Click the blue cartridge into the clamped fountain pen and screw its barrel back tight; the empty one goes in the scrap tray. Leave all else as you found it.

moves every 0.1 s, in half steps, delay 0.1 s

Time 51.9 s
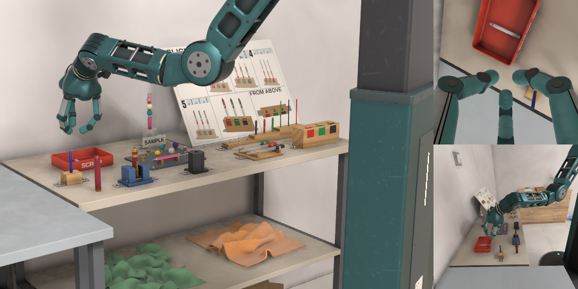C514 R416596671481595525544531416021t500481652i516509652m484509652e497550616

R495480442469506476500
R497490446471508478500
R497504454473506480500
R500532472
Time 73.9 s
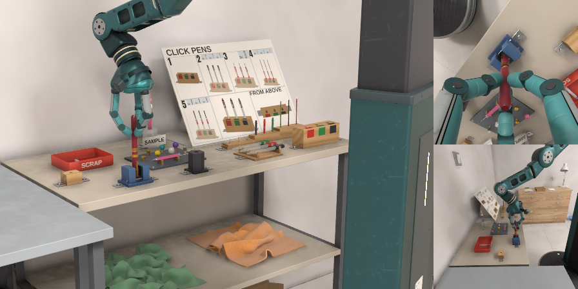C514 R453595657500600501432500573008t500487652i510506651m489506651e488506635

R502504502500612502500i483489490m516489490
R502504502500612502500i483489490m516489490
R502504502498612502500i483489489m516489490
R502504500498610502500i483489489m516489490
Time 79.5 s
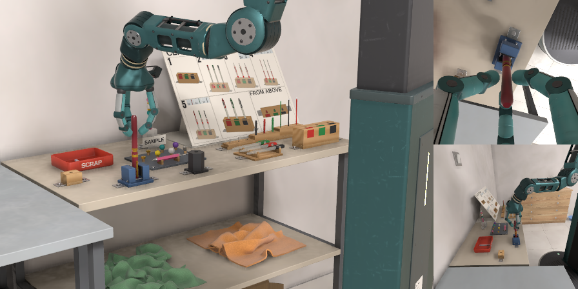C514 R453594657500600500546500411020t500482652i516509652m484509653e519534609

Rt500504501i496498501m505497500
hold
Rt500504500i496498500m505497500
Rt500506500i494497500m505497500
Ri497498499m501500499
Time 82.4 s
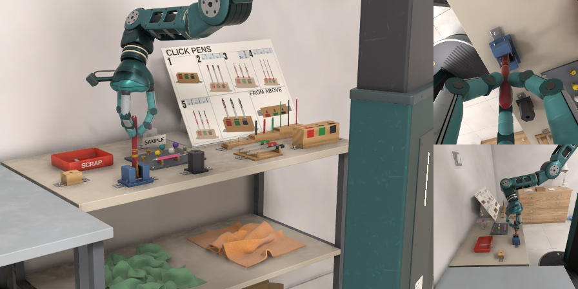C514 R453595657501600500536499593008t500488652i510506652m490506653e507523629

R500498500500610500500
R500498500502610500500
R500498500502604502500
R500498500502566502500
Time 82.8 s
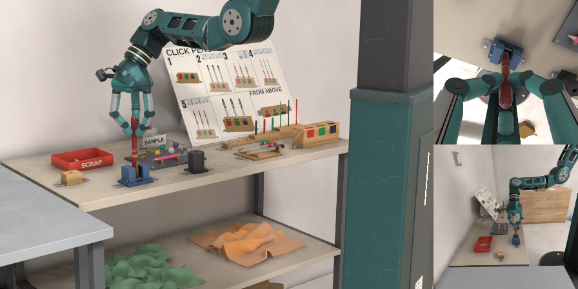C514 R453595657501600500592499540008t500488652i510506652m489506653e517531619

R500498500500526502500m519488487
hold
Rm519488487
Rt500511495i486492492m515490491
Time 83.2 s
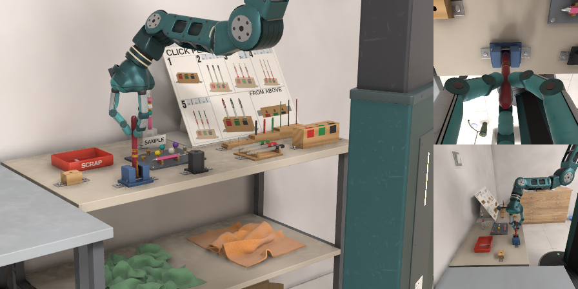C514 R453595657500600499599500512008t500488652i511506652m489506653e521533616

Rt500504498i495497497m505497497
Rt500499500i501500500m499500500
Rt500499500
R500500500500492500500t500498500i501501500m499501500
R502500500500456500500t500498499i502501499m499501499
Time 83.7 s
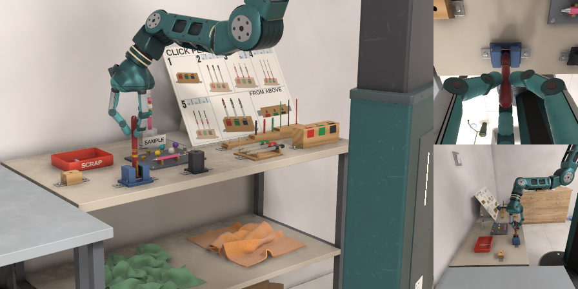C514 R453595657500600500599500512012t500486652i512507653m487507653e520533615

R502500500500414498500t500496499i503502499m497502499
R500500500500392500500t500497500
R498500500500386500500
R500500500498386500500m498501500
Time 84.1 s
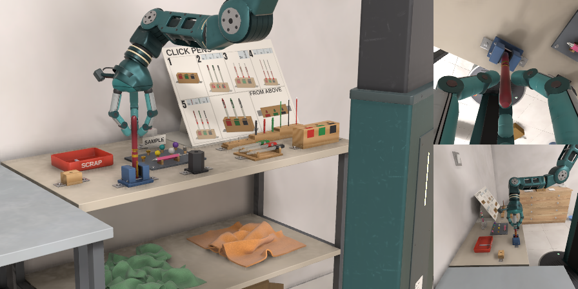C514 R454595657500600501576499565019t500482652i515509652m485509652e516530622

R500498500498384498500
R500498500498386498500
R498498500498386500500
R500498500500386500500
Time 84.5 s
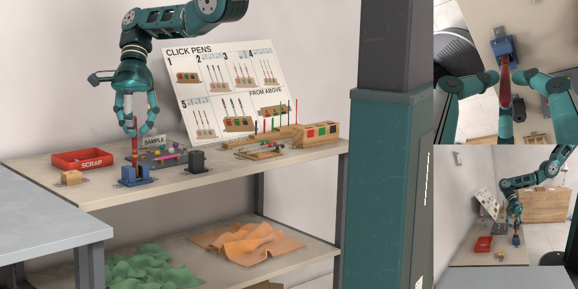C514 R454595657500600500505500600020t500482652i515509652m484510652e504520631

R500498498500386498500
R500500498500386498500
R498498500500386500500
R498498498500386500500
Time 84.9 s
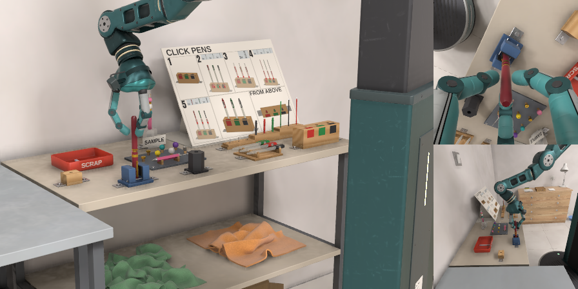C514 R454595657500600500431500572020t500482652i515509652m483510652e491510635

R498498498500384498500
R500500498500384498500
R500500500500386500500
R500500498502386500500
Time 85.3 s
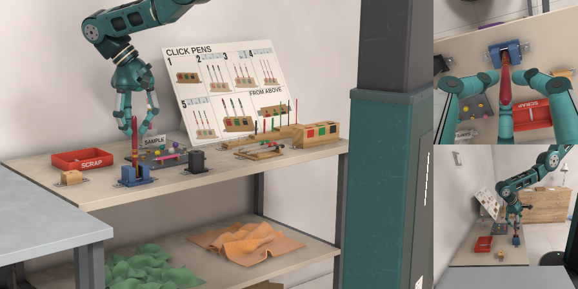C514 R453594657500600499400500499020t500482652i515509652m483510652e488511628

R500500498502386500500
R502500498502386500500
R502500500500386500500
R502500500500386500500
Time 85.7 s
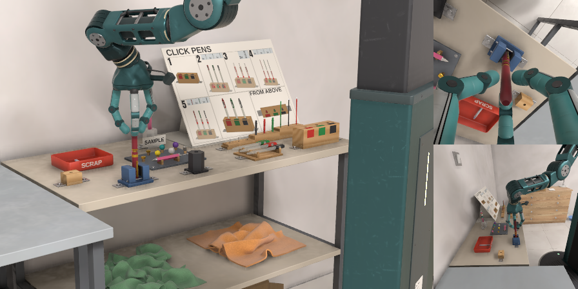C514 R453594657500600500431500427020t500482652i515509652m483510652e498523618

R500500500500386500500
R500502498500386502500
R500500498500394502500
R502500500502432502500
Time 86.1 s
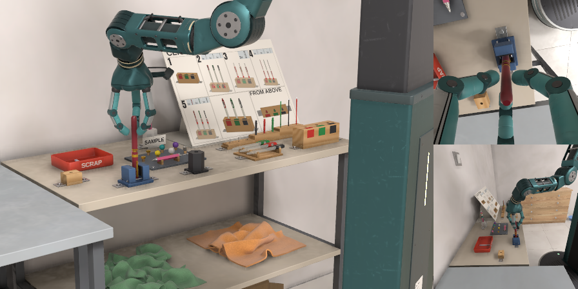C514 R453594657501600500505500400020t500482652i515509652m483510652e511531611

R502500502502472502500
hold
R498500500
hold
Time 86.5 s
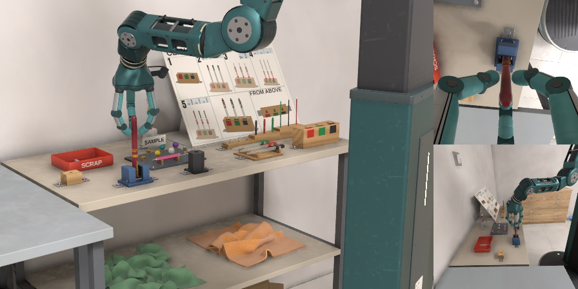C514 R454594657500600501526501403020t500482652i515509652m483510652e517533610

hold
Rt500504500i497498500m504498500
hold
Rt500504500m504498500
Rt500504500i497498500m504497500
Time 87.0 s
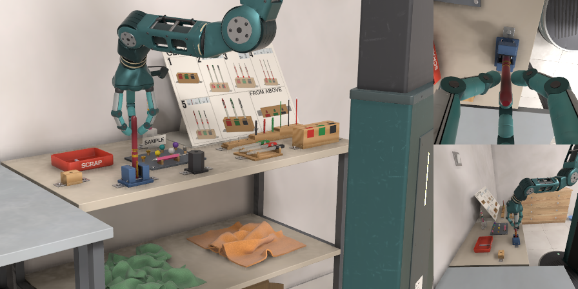C514 R453594657500600500526500403015t500485652i514508652m486508652e517533609

Rt500504500i497498500m504498500
R500500500500508500500t500501500i499500500m501499499
R500502498498544500500t500505497i493496496m508496495
R500502498498582500500t500511494i486492491m515492491
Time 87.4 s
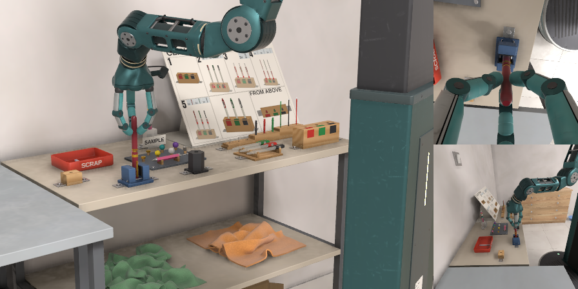C514 R453594657500600500524500403011t500487653i512507653m488507653e517533610

R500502500500604498500t500515491i482490488m519489488
R500500500500610498500t500514492i484491489m517490489
R500500500500612498500i484491490
R498500500500610500500
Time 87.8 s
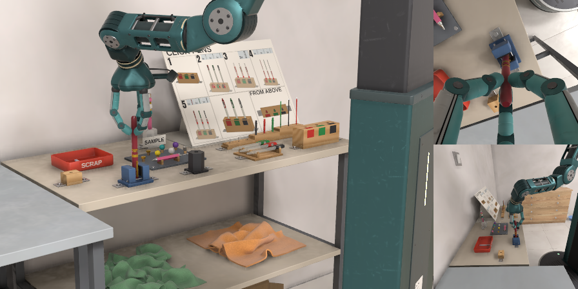C514 R453594657500600500460500409008t500488652i511506651m489506652e506528613

R498498500500610500500
R500498500500610500500
R500500500498610500500
R498500500498610500500
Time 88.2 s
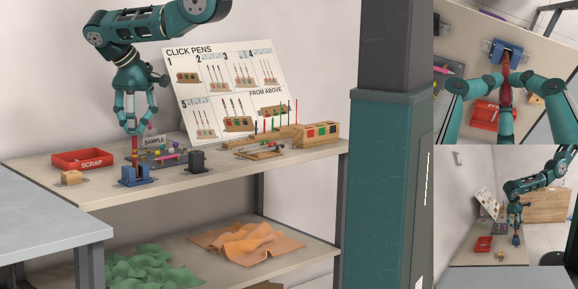C514 R453594657500600500407500464008t500488652i511506651m489506652e494519621

R500498502500610500500
R500498502500610500500
R500498502500610500500
R500498502498610500500
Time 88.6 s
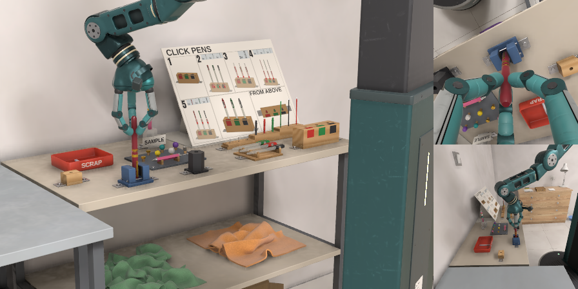C514 R453595657500600501408500540008t500488651i511506651m489506651e488509631

R500500502500610500500
R500500502500610502500
R500498502500610502500
R500500502500610502500
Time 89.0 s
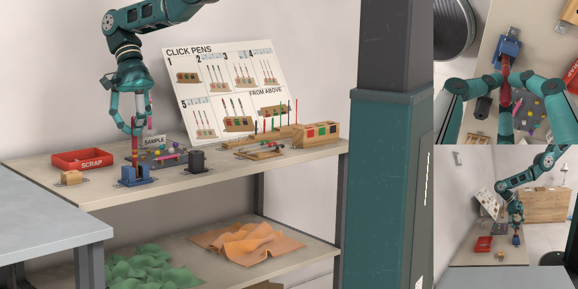C514 R453595657501600500462500593008t500488652i511506651m489506651e494513634

R500500502500612502500
R500500500502612502500
R500498500502610500500
R500498500500610500500
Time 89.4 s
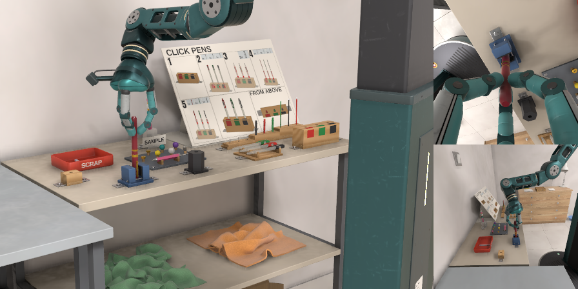C514 R453595657501600500539500592008t500488652i511506651m489506652e507524629

R500500500500610502500
R502500500502610502500
R502500500502610500500
R500498500502602500500
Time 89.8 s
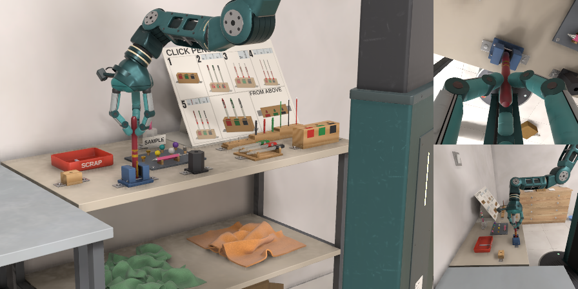C514 R453595657501600500592500538008t500488652i511506651m489506652e518531619

R500498500502566502500
hold
R500498500500504500500
hold
